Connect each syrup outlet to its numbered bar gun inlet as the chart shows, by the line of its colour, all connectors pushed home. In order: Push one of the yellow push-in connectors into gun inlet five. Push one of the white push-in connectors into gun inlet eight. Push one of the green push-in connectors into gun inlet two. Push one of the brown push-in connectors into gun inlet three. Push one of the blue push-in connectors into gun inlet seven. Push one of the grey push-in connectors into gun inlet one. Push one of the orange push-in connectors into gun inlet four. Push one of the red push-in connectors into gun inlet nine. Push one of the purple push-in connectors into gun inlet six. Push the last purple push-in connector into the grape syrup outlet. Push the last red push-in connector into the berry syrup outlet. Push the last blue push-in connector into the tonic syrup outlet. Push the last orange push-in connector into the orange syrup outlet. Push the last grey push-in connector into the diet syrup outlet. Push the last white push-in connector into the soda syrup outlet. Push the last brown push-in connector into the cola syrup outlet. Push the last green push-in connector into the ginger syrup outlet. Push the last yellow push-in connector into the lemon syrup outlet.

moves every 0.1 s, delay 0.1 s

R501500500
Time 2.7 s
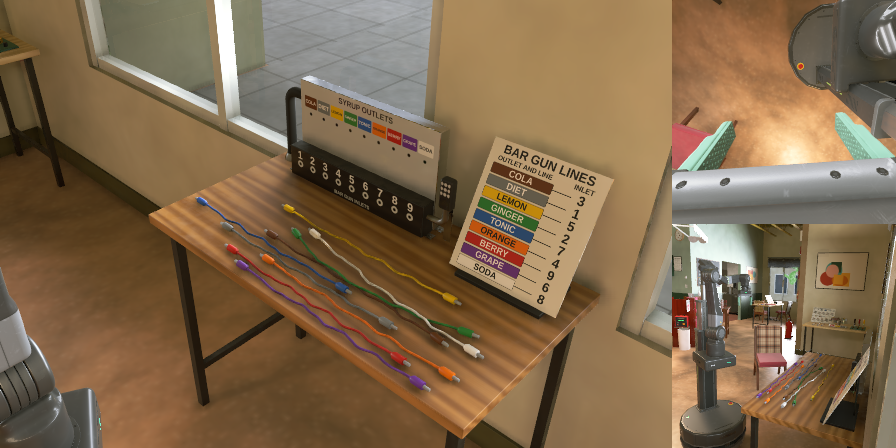C534 R310664514500600500534500406110e367606441

B502501502
B509505507
B518510514
B526515521
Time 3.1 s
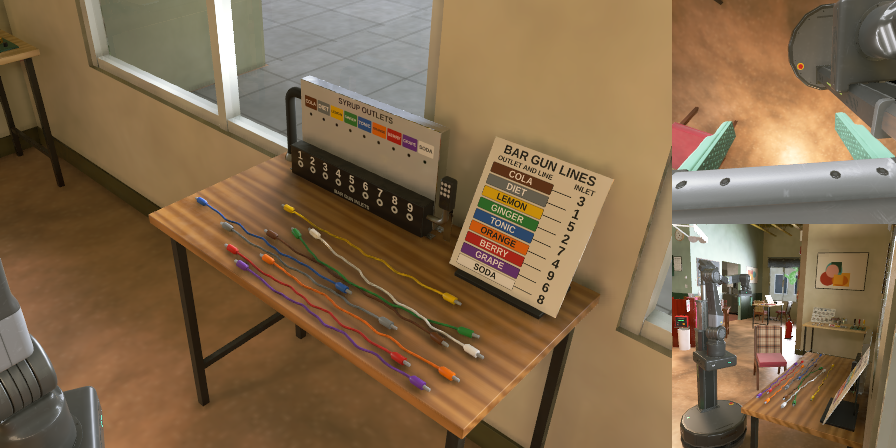C534 R311664516501600500536500407110e370606445

B534520527
B541524533
B547527538
B552530542
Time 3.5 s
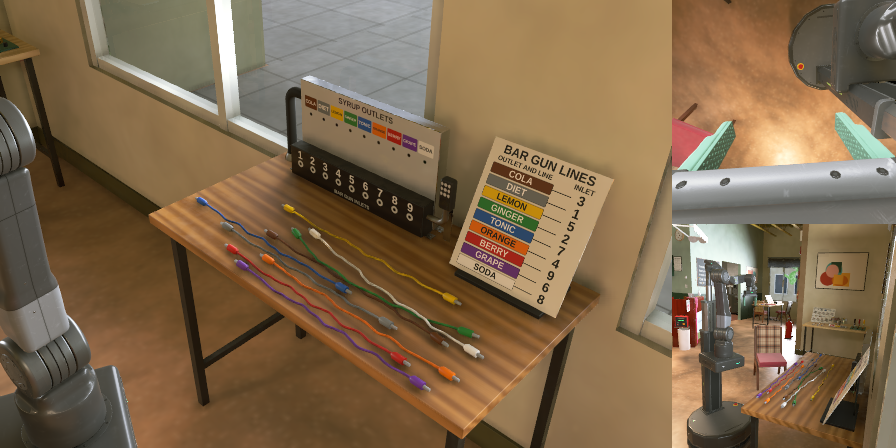C534 R317664528500600500545500410110e382606462

B555533545
B557535547
B558536548
B558535548
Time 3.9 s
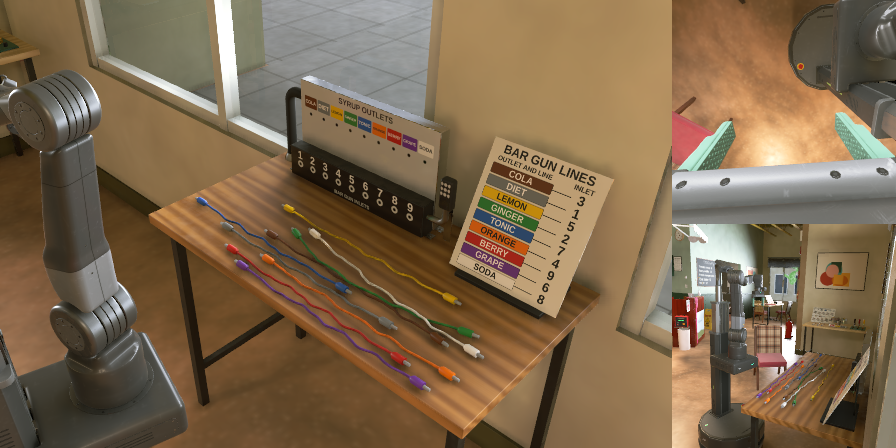C534 R323664546500600500557500418110e397606490

B557534546
B554532544
B550529541
B544526536
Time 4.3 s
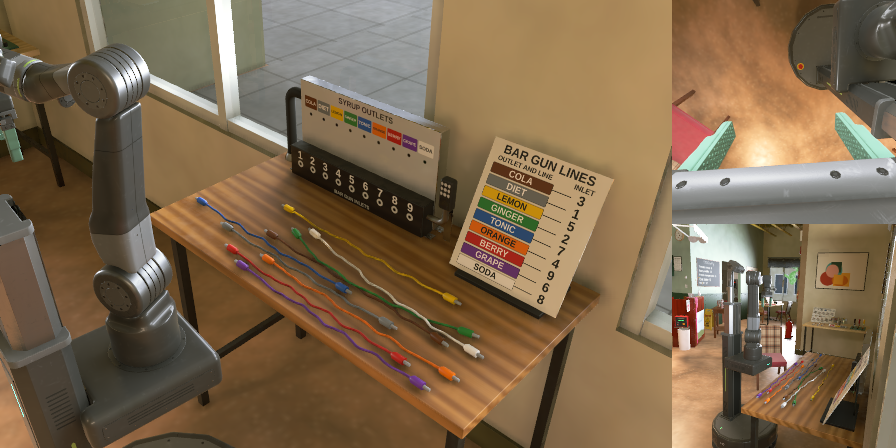C534 R327664564500600500567500426110e407606518

B538522531
B531518525
B523513518
R501499498 B514508511
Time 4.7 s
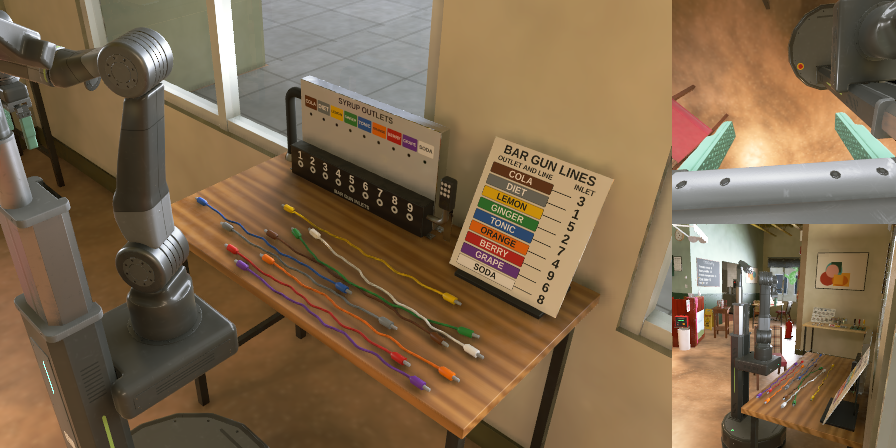C534 R327664575500600500573500431110e411606535

B506503505
hold
hold
hold
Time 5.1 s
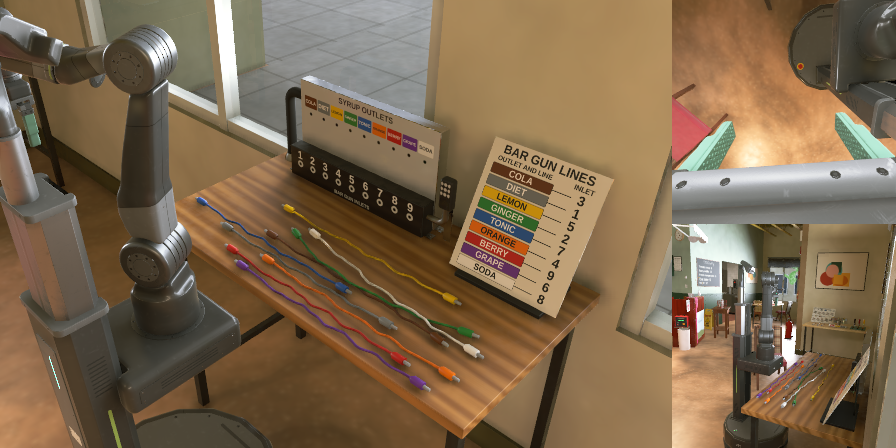C534 R327664575500600500573500432110e411606537

hold
hold
R501504500e500504500
R501512500e500512500
R501519500e500519500
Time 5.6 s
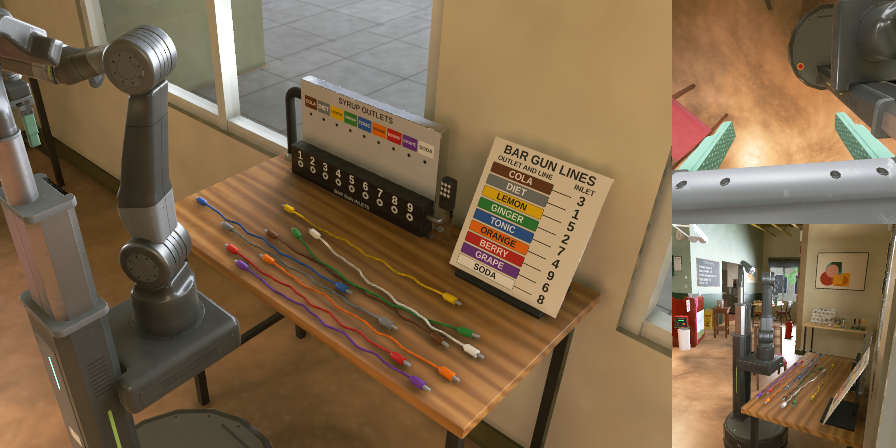C534 R327665575500600500573500432110e411608537

R501524500e500521500
R501525500e500521500
R501523500e500521500
R501521500e500521500
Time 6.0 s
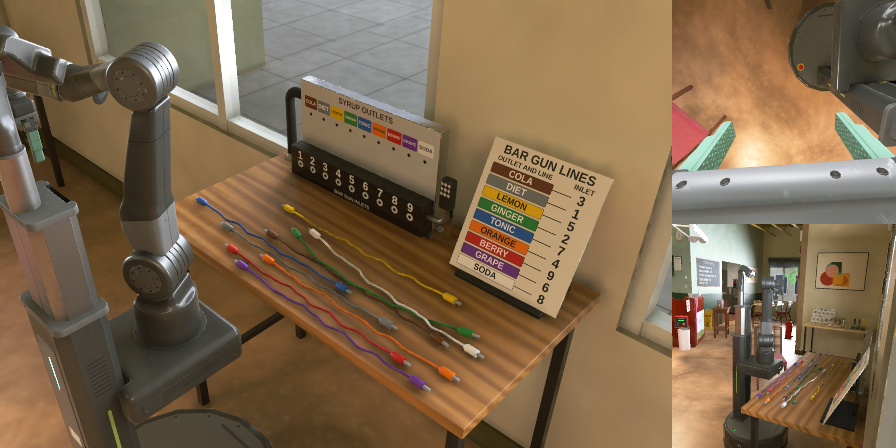C534 R327676575500600500573500432110e411617537

R501520500e500521500
R501519500e500521500
R501516500e500521500
R501509500e500516500
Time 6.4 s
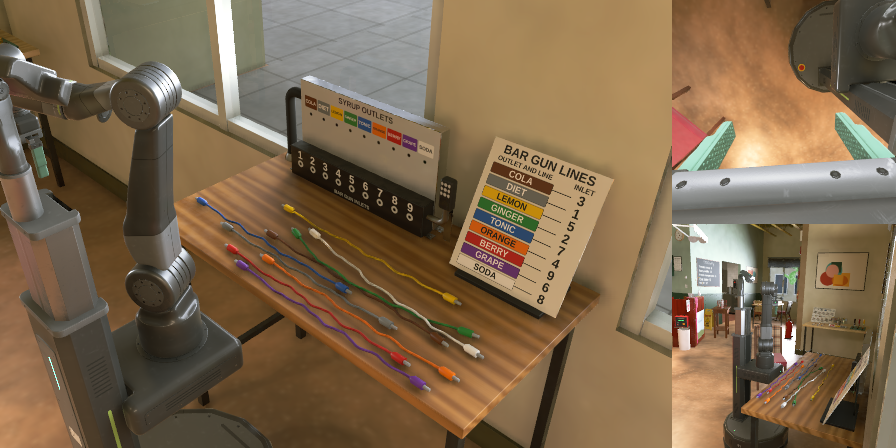C534 R327685575500600500573500432110e411627537

hold
hold
hold
hold
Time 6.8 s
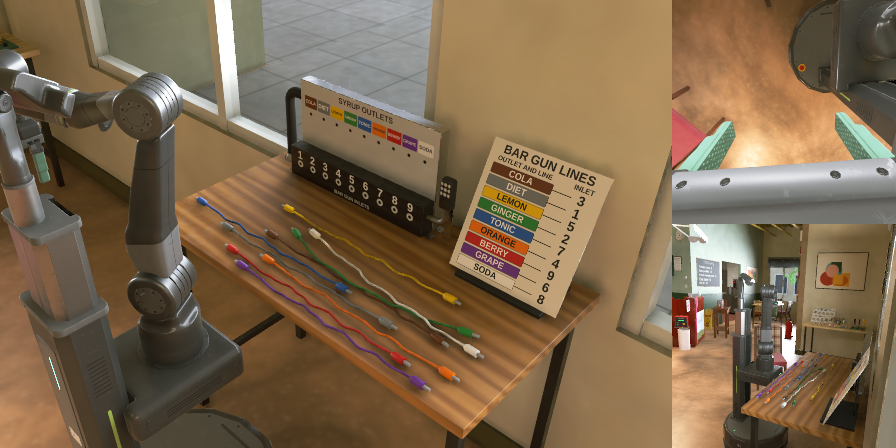C534 R327686575500600500573500432110e411628537

R503501501
R509502504
R517505509500499500497
R529510515501497500500
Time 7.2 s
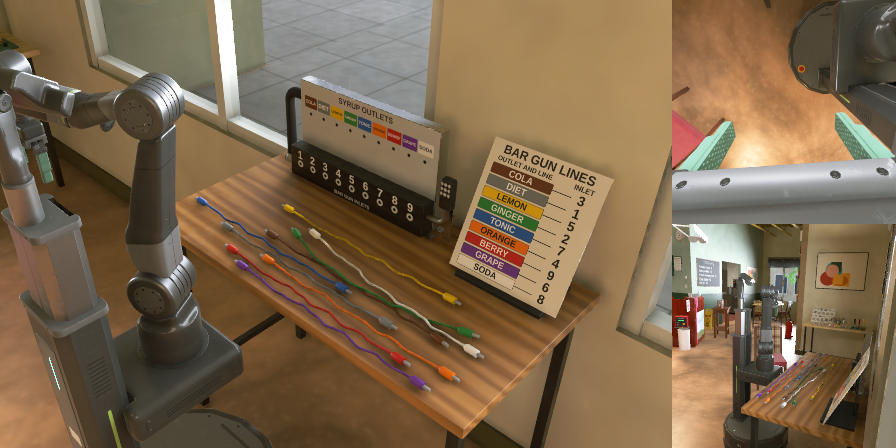C534 R331687577500600500574500432110e413629536

R540513521502495499492
R547515524502491498500
R548516525503488497493
R548516526505485497500
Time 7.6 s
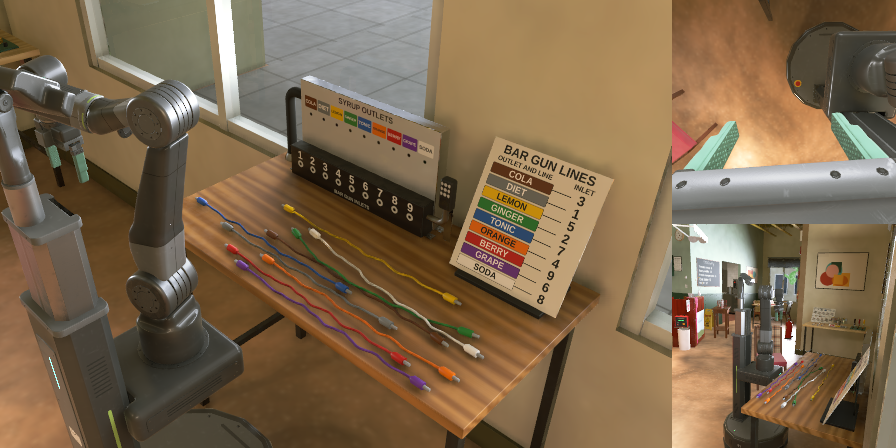C534 R349694587502600503582500442095e421630529

R548516526505484497494
R548515526506484497500
R548515526506483497493
R548516526506483497500
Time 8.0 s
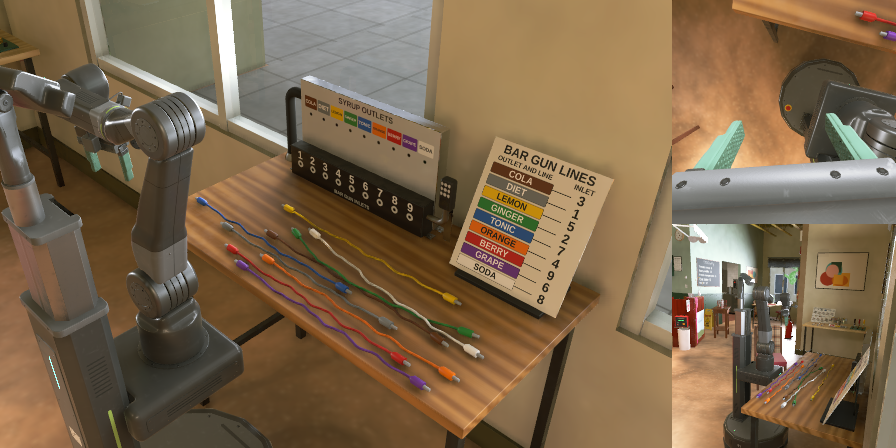C534 R369700598504599511593501464082e423632519

R547516527506483497493
R547516527507483498500
R547516526507484498494
R547515526506484498500
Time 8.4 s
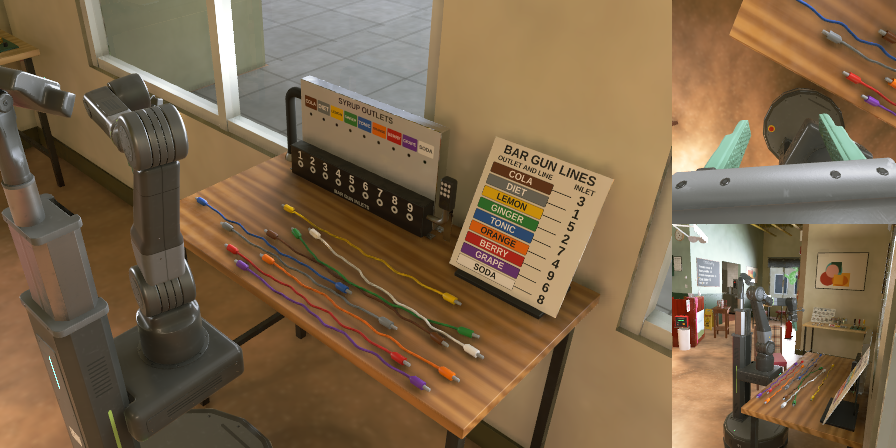C534 R389708610502598521599501488069e416632512

R547515527506483499493
R547516527506483499500
R547516527507484499493
R546516527507484500500
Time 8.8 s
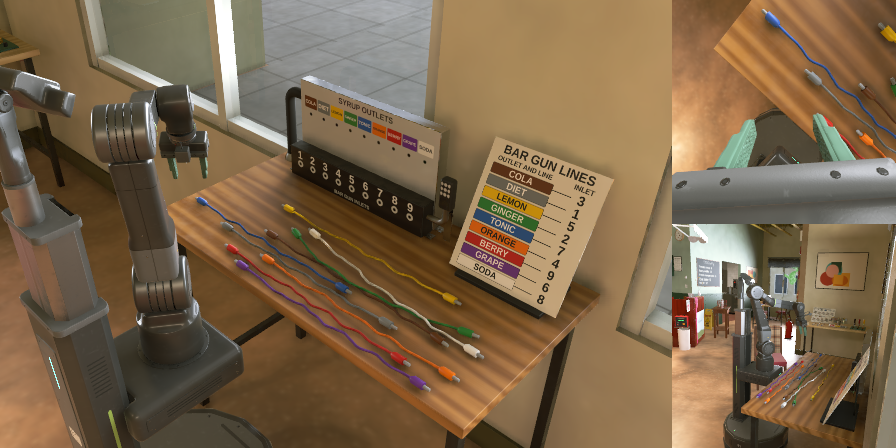C534 R409714621495596528599501513055e403630517

R546515527506483500494
R546515527506483501500
R546516526506484501493
R546516526506484501500
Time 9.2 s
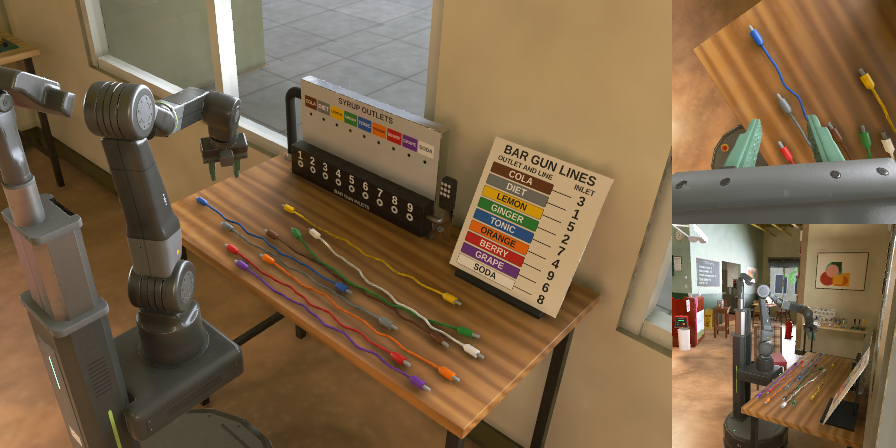C534 R428721633485593534593501537042e401628536

R546515526505484501493
R546515525505484502500
R545516524505484503495
R545516524505485503500
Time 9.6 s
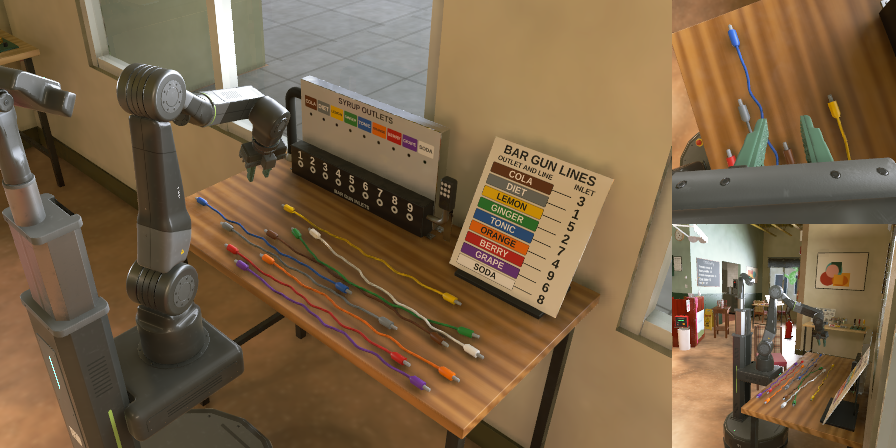C534 R448728644473590536581501559030e412630559

R544516523504486502497
R543518522503489501500
R539520520502493501500
R528518515502497501500
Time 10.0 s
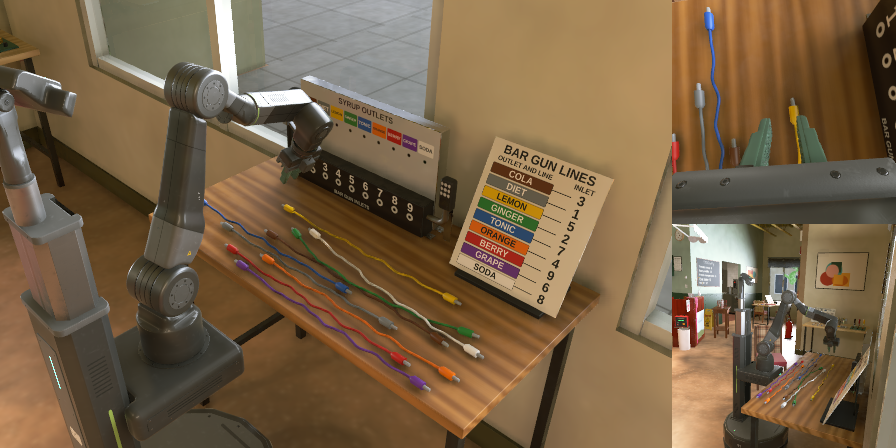C534 R466736654464587534570501572027e429639577

R517513509501499500500
R508506503
hold
hold
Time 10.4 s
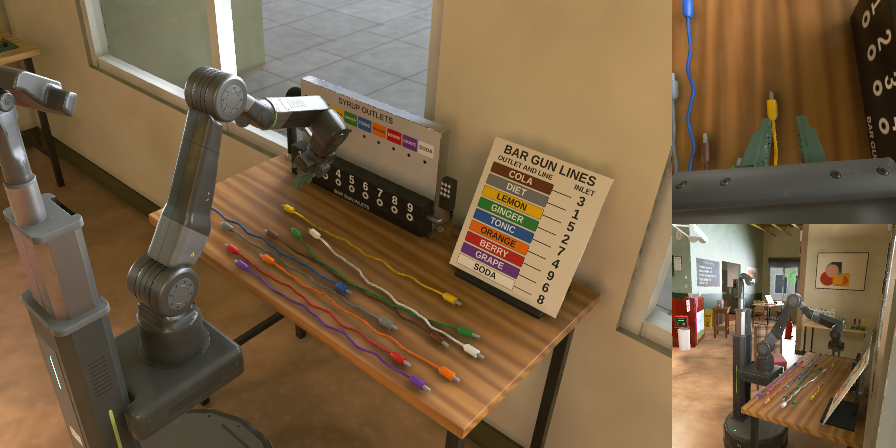C534 R471740657464587534569500572027e433642581

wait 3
R499499499
hold
R499499499
R499499499
hold
R499500499
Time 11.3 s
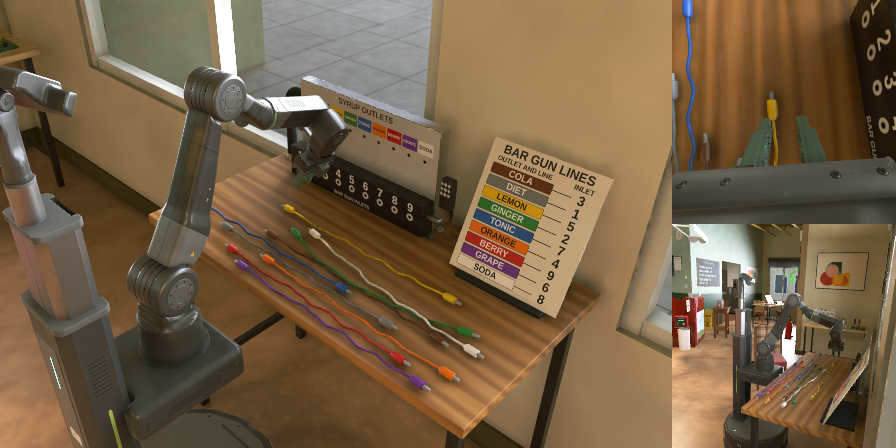C534 R471740657464587534569500572027e433641581

R495504500
R489510501
R482519502
R478526503
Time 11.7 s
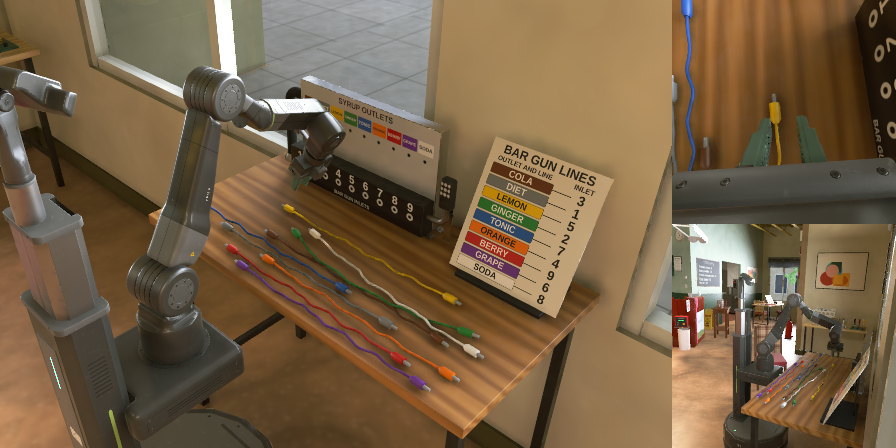C534 R466745657464587534569500572027e432642582

R481530503501499500500
R489530502
R495525500
R498518499
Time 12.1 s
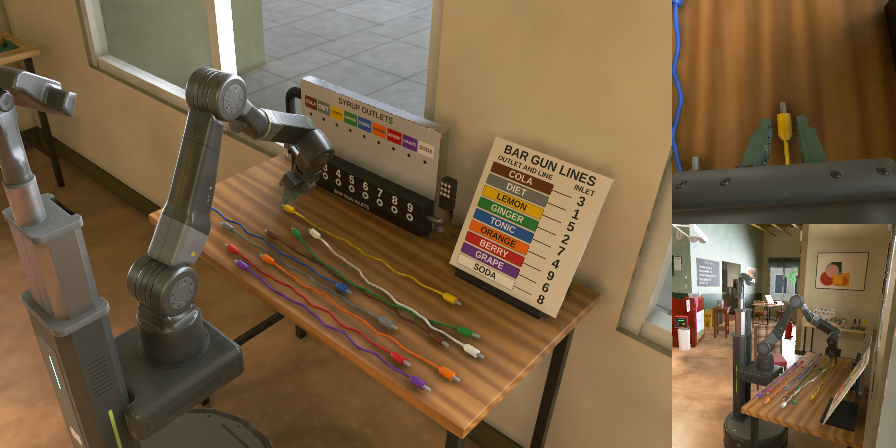C534 R461757658464586535568500573027e433644587

R499514498
R500511499
R500506499
R500501499
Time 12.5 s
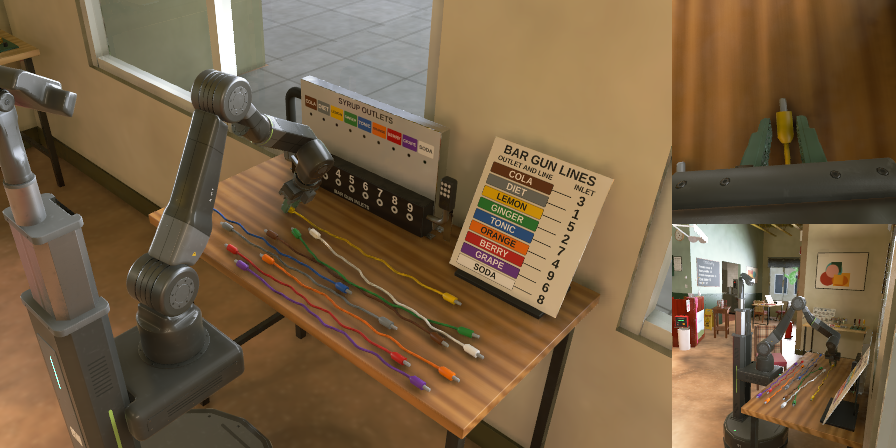C534 R461762658464586535568500573027e435646590

hold
R500499499500500500473
hold
hold
hold
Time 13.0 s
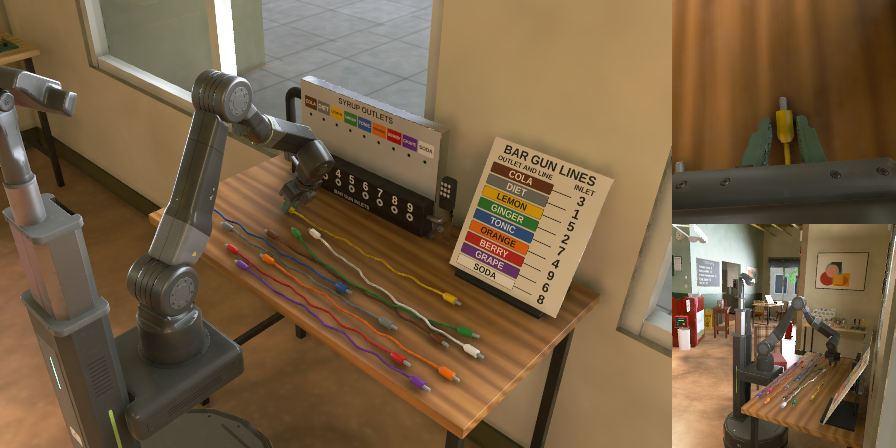C534 R461762658464586535568500573017e435646590

hold
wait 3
R500491500500501500500
R500482500500503500500
R501479500500509500500
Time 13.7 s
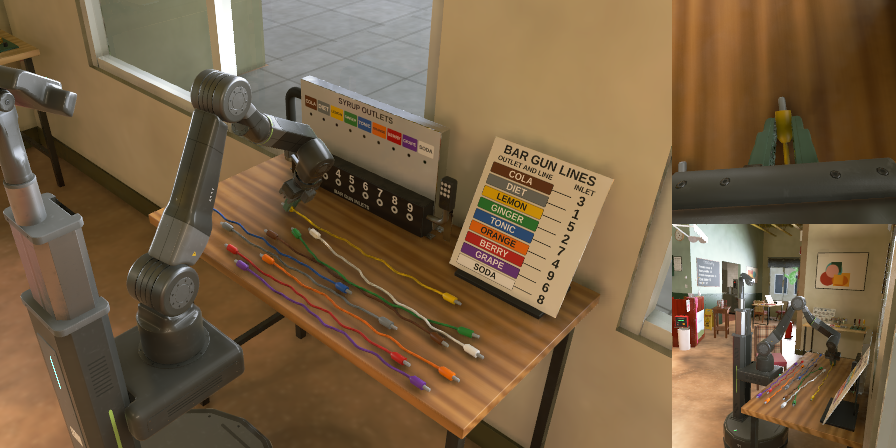C534 R461759658464586535570500571016e433645588

R504481500500515500500
R506483500500518500500
R507485500500519500500
R508487500500519500500
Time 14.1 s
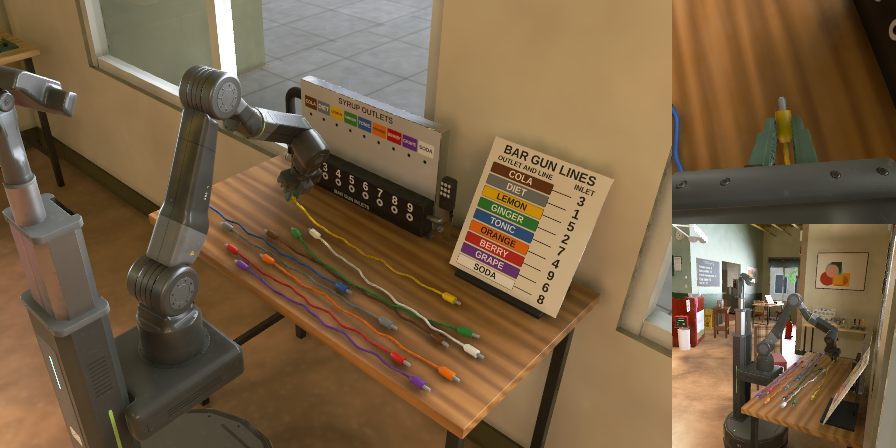C534 R464751658474587543586500552016e429640581

R510489500500519499500
R511490500500519499500
R512491499500519500500
R513492499500519500500
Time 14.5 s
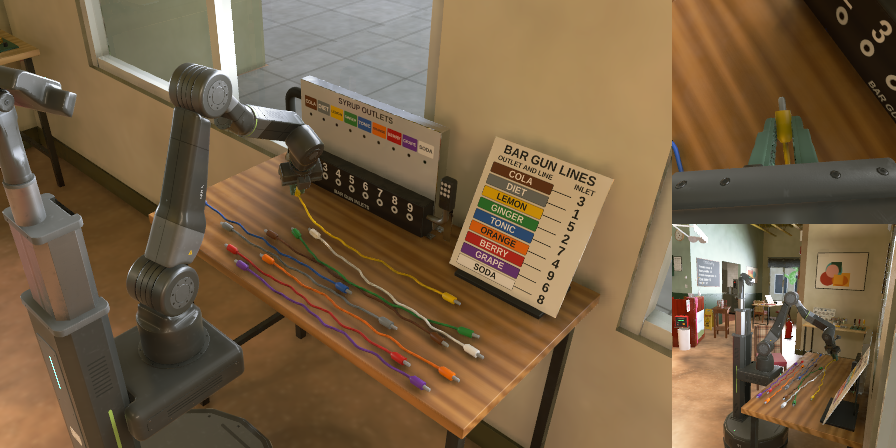C534 R468747659487587548597500525016e426638577

R514493499500520500500
R515494499500519499500
R515496498500519499500
R515497497500519500500
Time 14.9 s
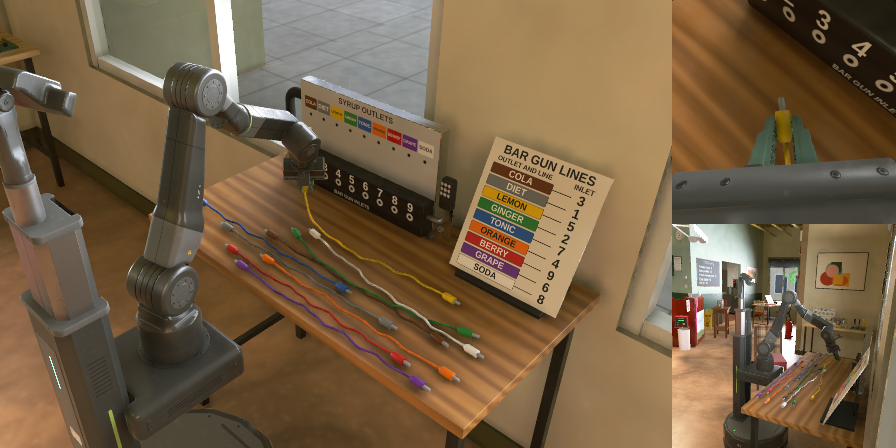C534 R475745659502587550600500496016e424637576

R515497497500519500500
R516497498500520500500
R516498498500520500500
R515499498500519499500
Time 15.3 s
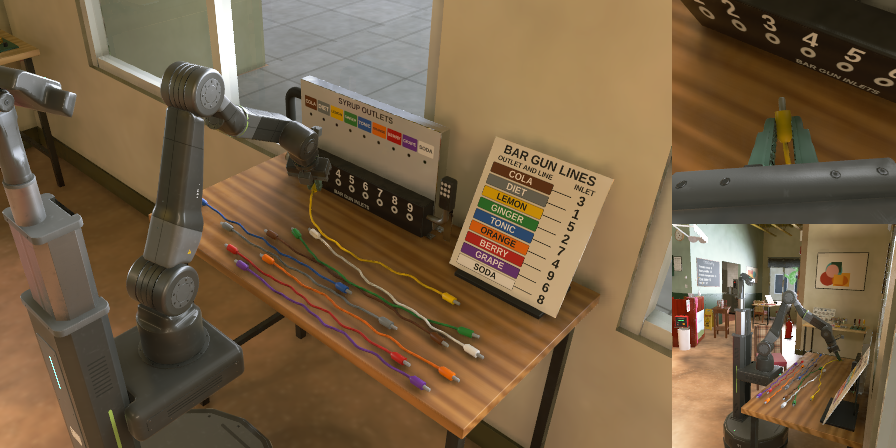C534 R482744658516587547595500468016e423637576

R515500498500519499500
R515500498500520500500
R516502499501519500500
R520507502501517500500
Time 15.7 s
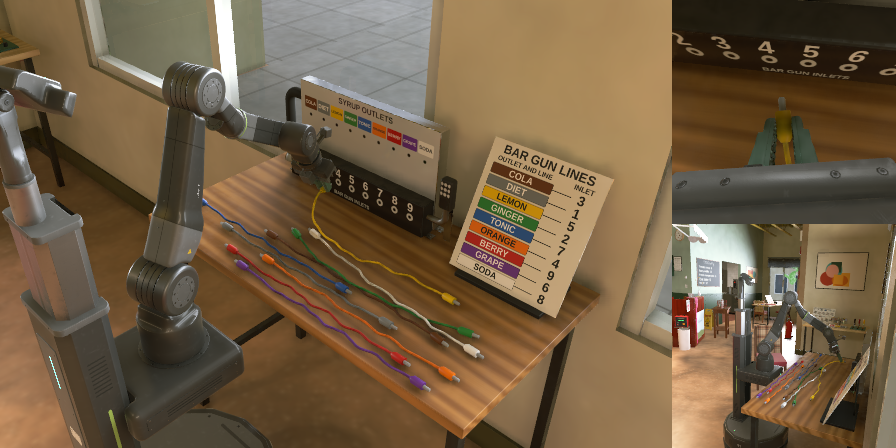C534 R489745658529587541582500442016e423638579

R523513504500515500500
R519516506500509500500
R512515506
R506508503
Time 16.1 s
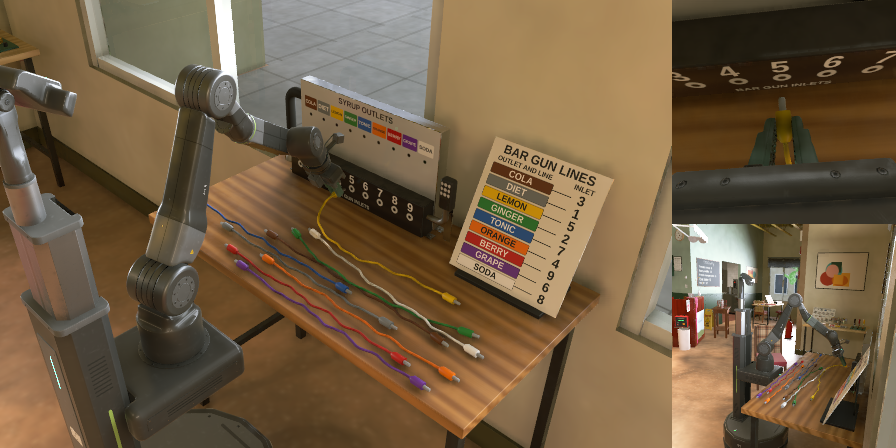C534 R497751661534587536573500432016e428642586

hold
hold
R503500503
R507501507
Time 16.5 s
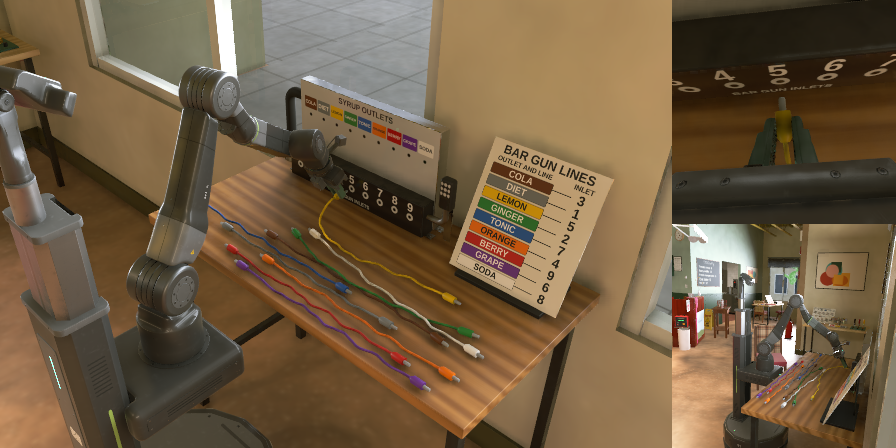C534 R498752662534587537573500432016e429643587

R509500508
R507498507500500499500
R506499506
R506499506
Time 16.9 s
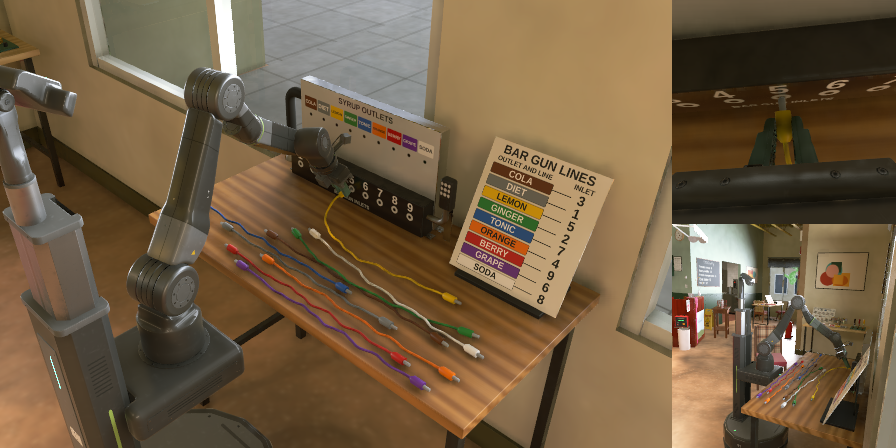C534 R501752665535586536573499432016e431645590

R507499506
R508499507
R507499507
R508499507
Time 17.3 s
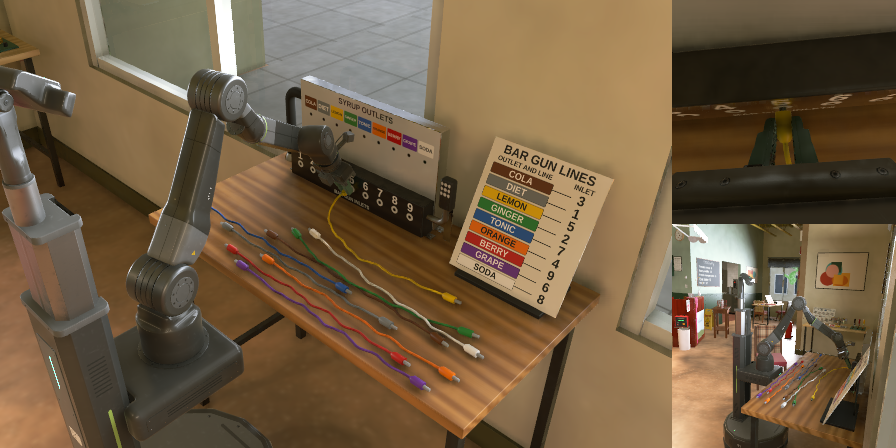C534 R503752667534587535573499432016e433647592

R507499507
R505499504
R502499501
R499499498
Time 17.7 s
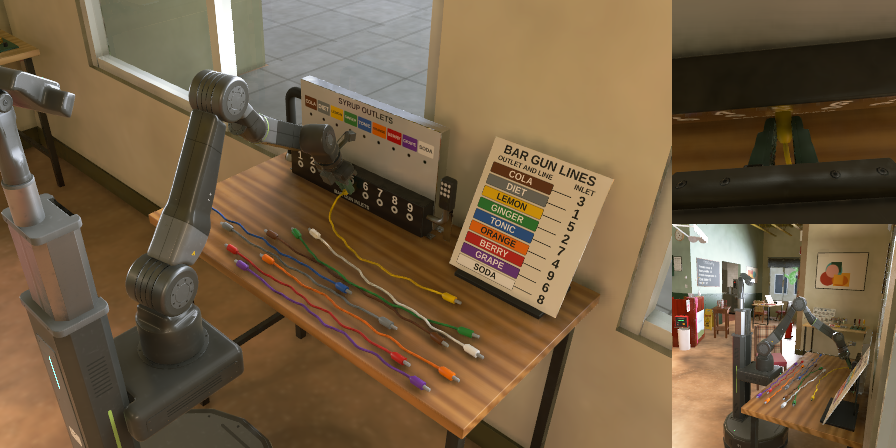C534 R503752668534587535573499432016e433647592

hold
R499499498
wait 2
R500499499
R501499499500501500511
hold
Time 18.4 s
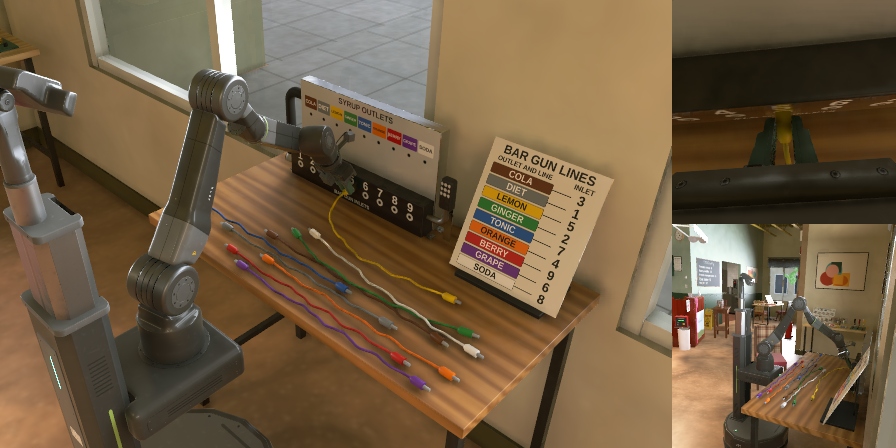C534 R503752668535587536573499432016e433647592

hold
R500499499500500500500
R499498499
R497492497
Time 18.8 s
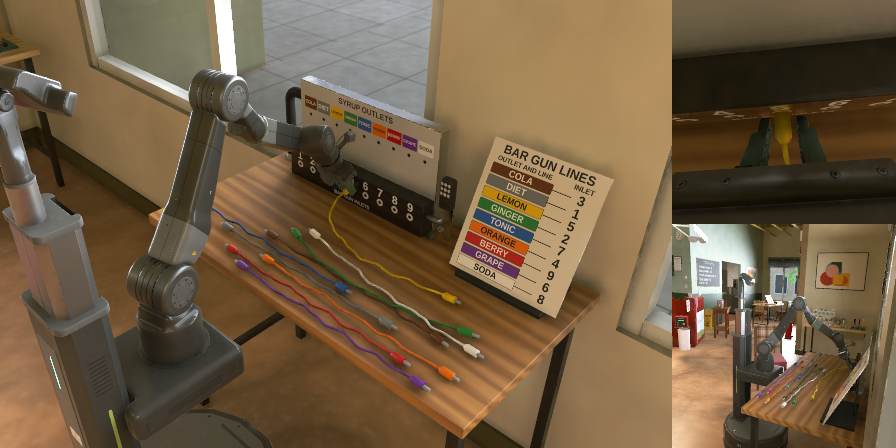C534 R504752668535587536573499431027e433647592

R494485494500499500500
R490478487500495500500
R487475482500491500500
R487481481500486500500
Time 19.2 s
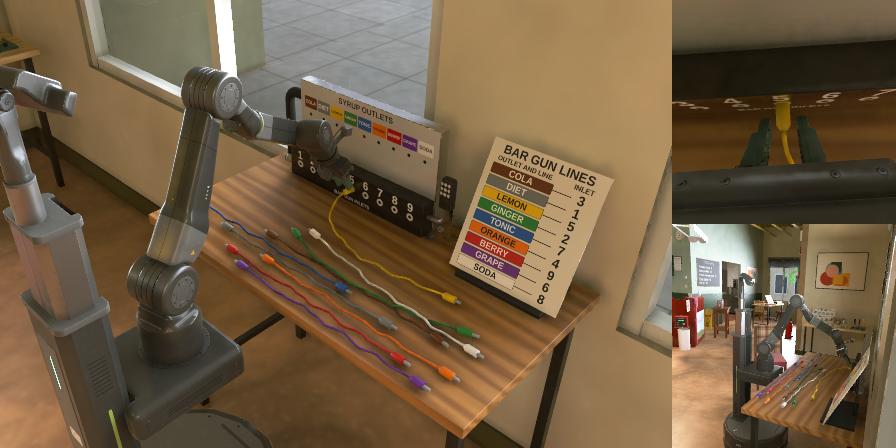C534 R500744663532587538577499437027e429641584

R489490483500483500500
R491496484500481500500
R491498484500481500500
R491499483500481501500
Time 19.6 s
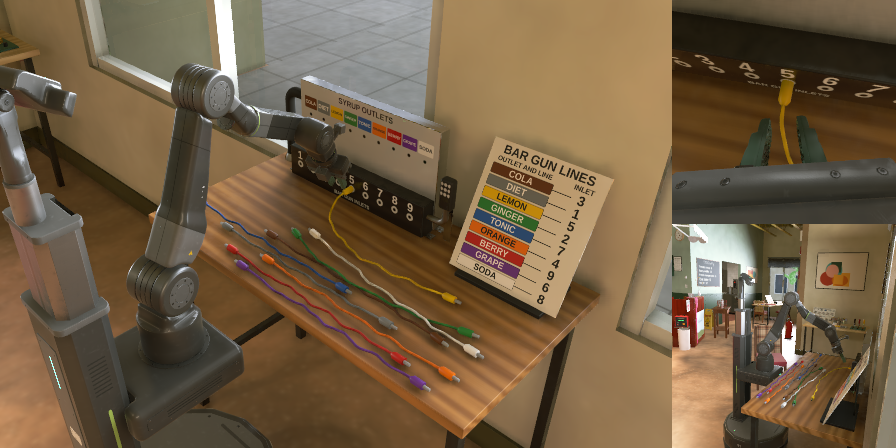C534 R496741656521586546592499460027e427638576

R491499483500481501500
R491499484500481500500
R491499484500481500500
R491500483499481500500
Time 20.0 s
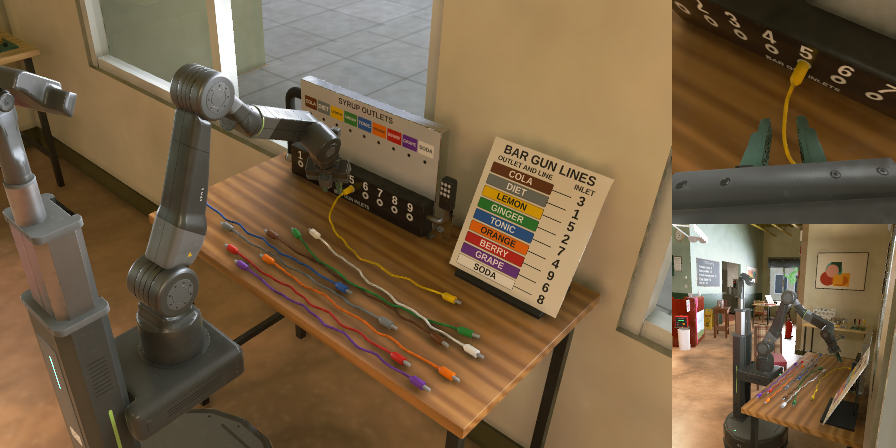C534 R492741649507586550599500487027e429636572

R491500482499481500500
R491500482500481500500
R491500483500481500500
R491501483500481500500
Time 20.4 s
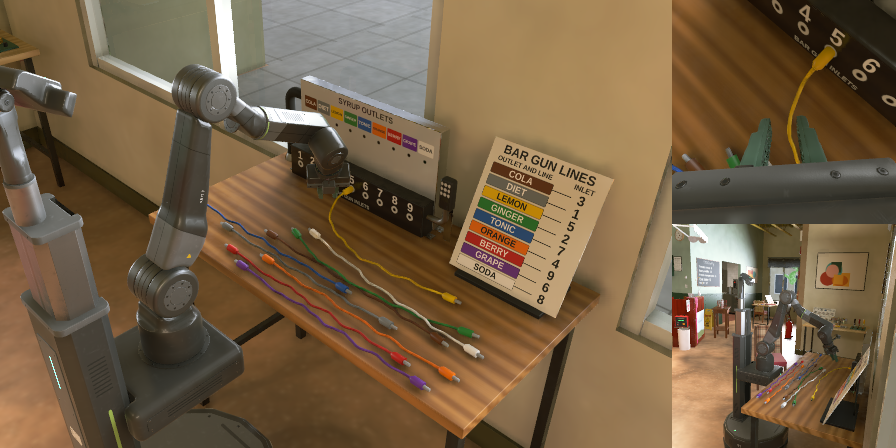C534 R489741641493587549599499515027e430636569

R491502482500481500500
R491503482500481500500
R491504482500482500500
R491506482500482500500
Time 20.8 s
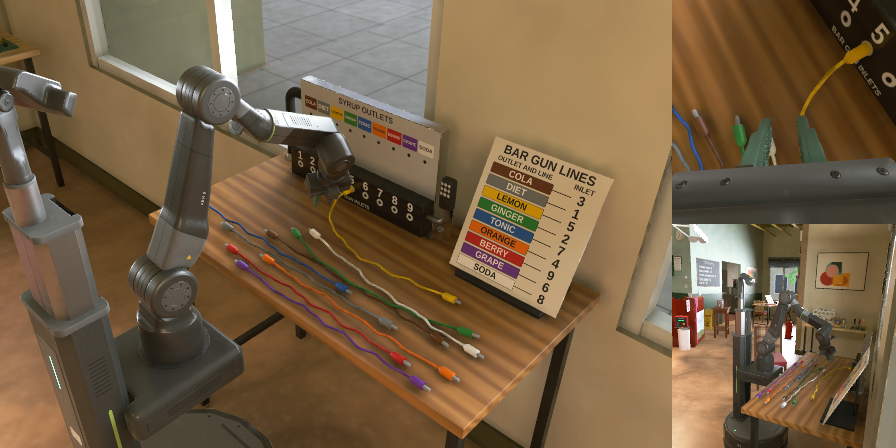C534 R485743634480587546591499542027e433636567

R492507482499483500500
R493509484499488500500
R494509486500493500500
R496505491
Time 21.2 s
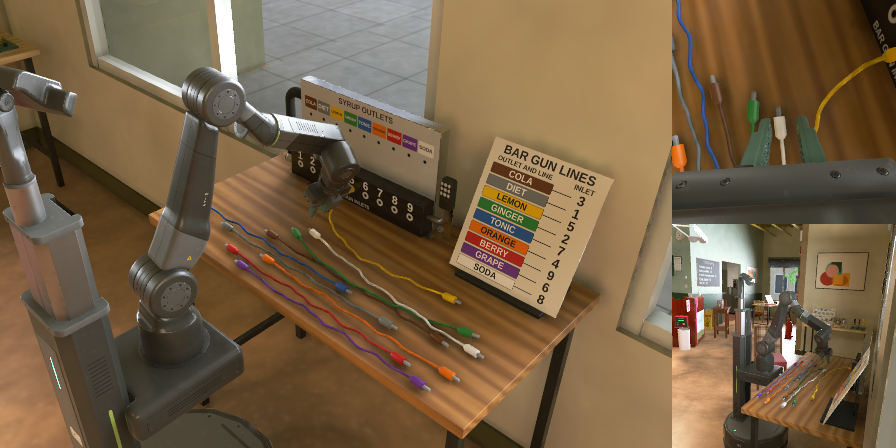C534 R482747627471587541581499558027e435637567

R498501497500499500500
hold
hold
R499505500
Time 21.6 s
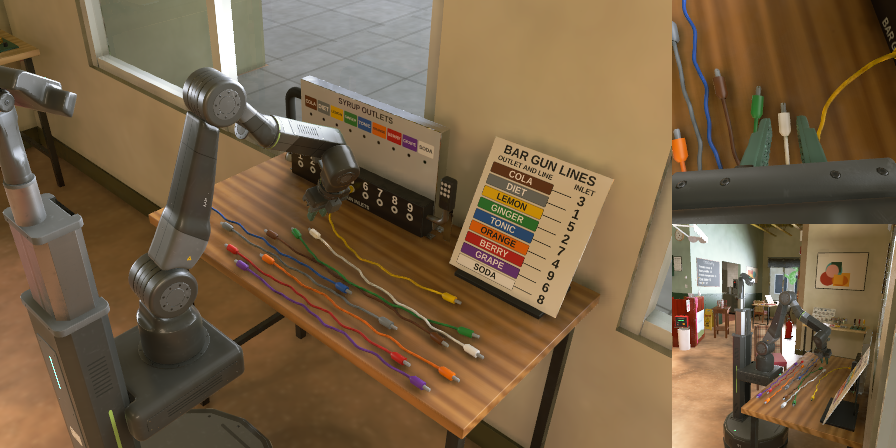C534 R482747626471587540581499559027e435637567

R498512501
R497521502500500501500
R496526502
R497523501
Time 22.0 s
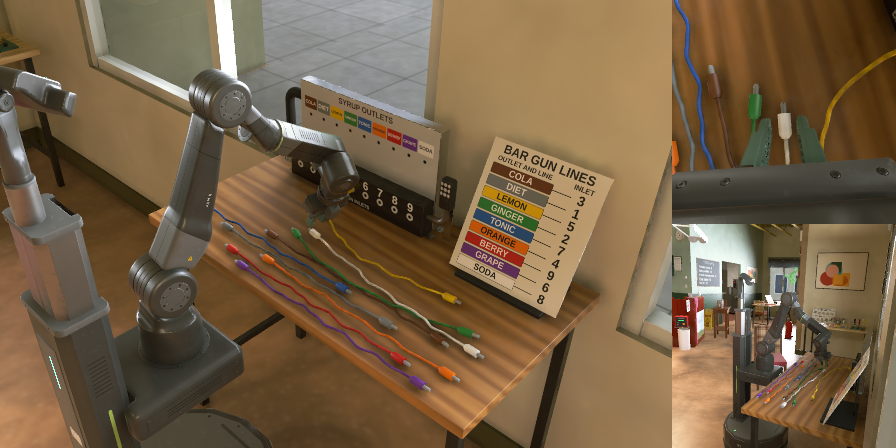C534 R481756627470587540580500559027e439640571

R498517500
R499512500
R500510500
R500505499
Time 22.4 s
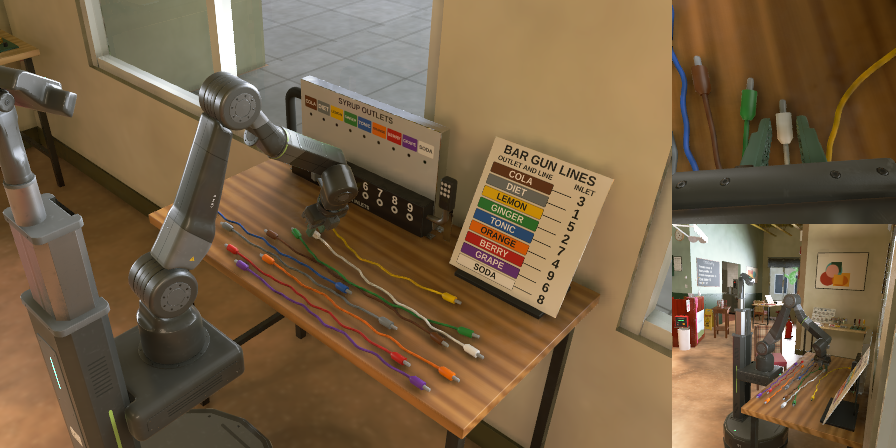C534 R481762627470587540581500559027e443642574

R499501499
hold
R499499500499500500473
hold
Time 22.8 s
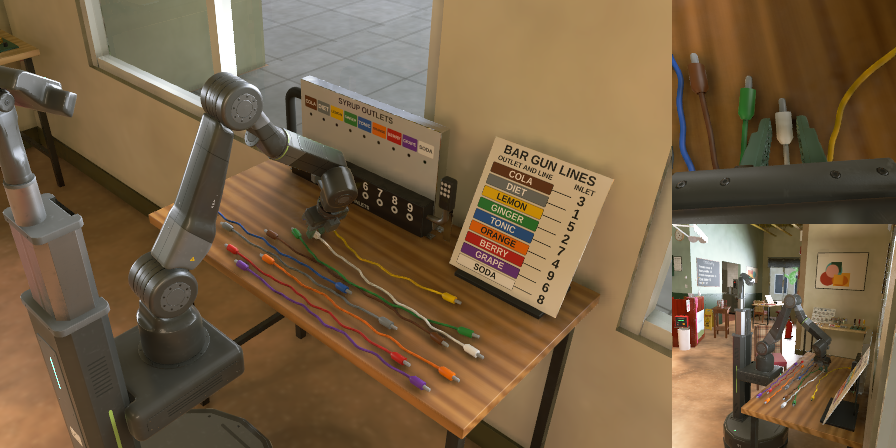C534 R481762627470587540581501559027e443642574

hold
hold
hold
hold
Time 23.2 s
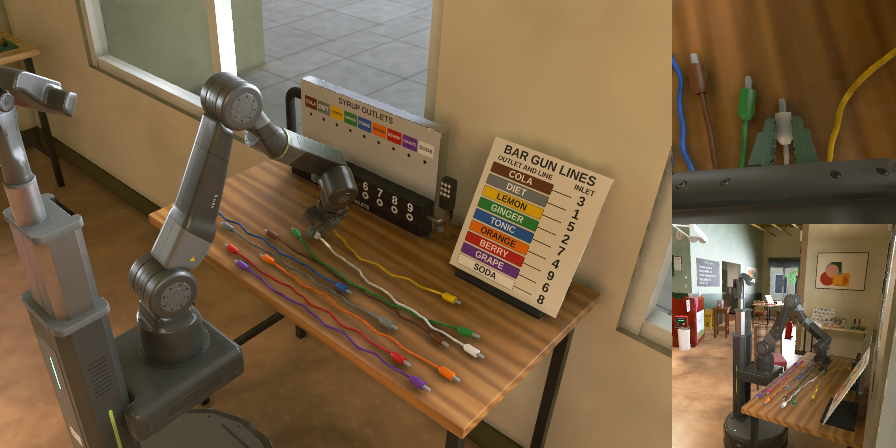C534 R481762627470587539581501559016e443642574

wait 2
R499491499
R500482499501502500500
R503476500501508500500
R507475501500514500500
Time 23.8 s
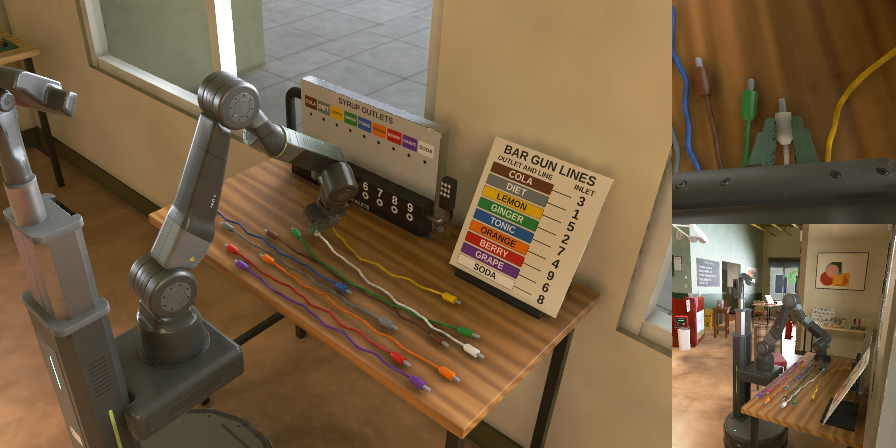C534 R481757627471587541582500557016e439640571

R510477501500518500500
R512482501500519500500
R515486501500519500500
R518489501500519499500
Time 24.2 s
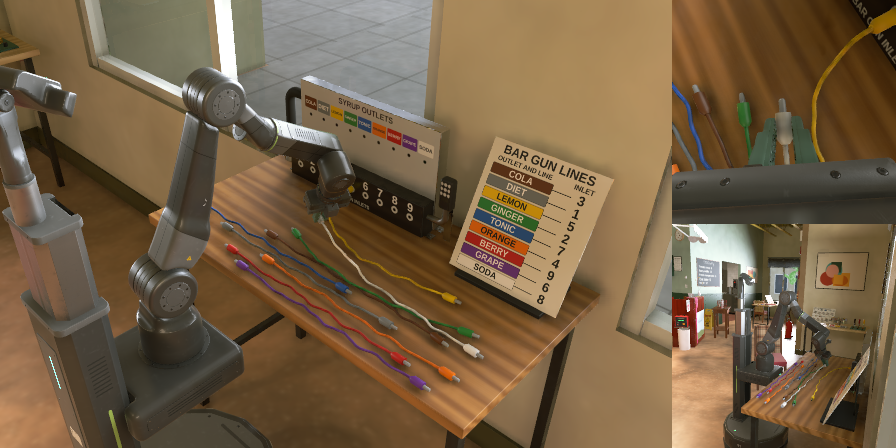C534 R486749628483587547594501533016e434636566

R520492501500519499500
R520494501500519500500
R521495501500519500500
R521496500500519499500
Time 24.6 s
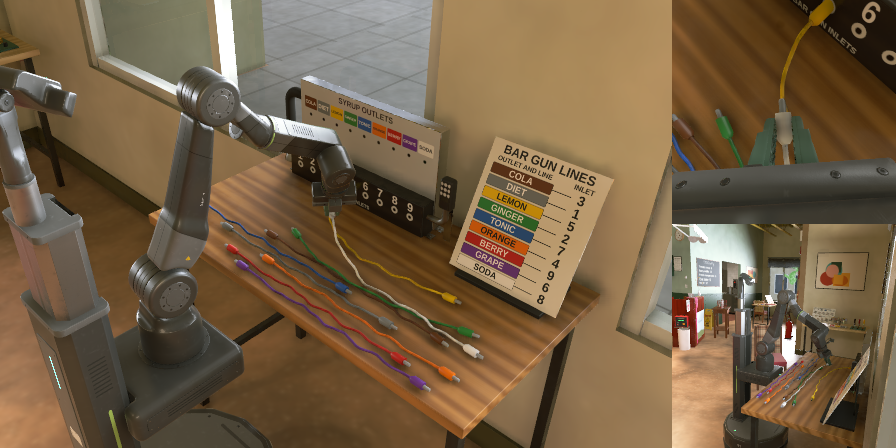C534 R495746629497587550600501505016e433636565

R521497500500519499500
R521498500500519500500
R521498500500519500500
R521498500500519499500
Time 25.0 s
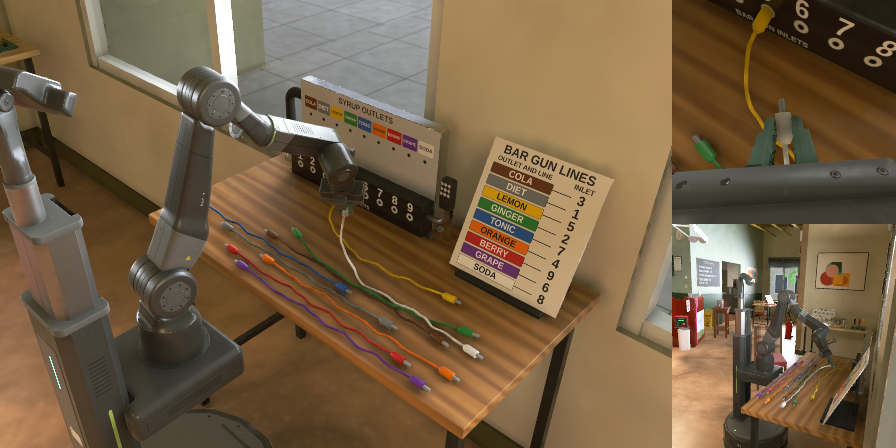C534 R505745629511587548597501477016e433636566

R521497500500519499500
R521498499500519500500
R521500499500519500500
R522502501500518499500
